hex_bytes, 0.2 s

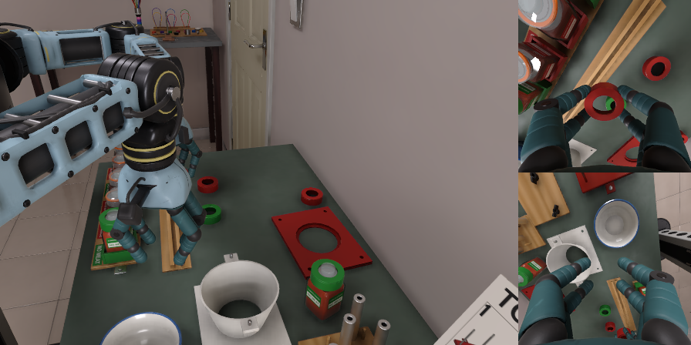R -124 349 394, 0 100 1, -100 0 6, 35, tips 19 -26 131, 19 25 131, -19 25 131, -19 -25 131. L -175 432 722, 2 100 1, 63 -2 77, 34, tips 19 24 130, 19 -26 130, -19 -26 131, -19 25 130. Base. Camera 538, 1 51 86, 100 -2 0

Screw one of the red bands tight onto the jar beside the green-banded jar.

800800800800800800AE58008008008008008008008008008008008008EC62173981580B5EED43800800800800800800800800800800800800800800800
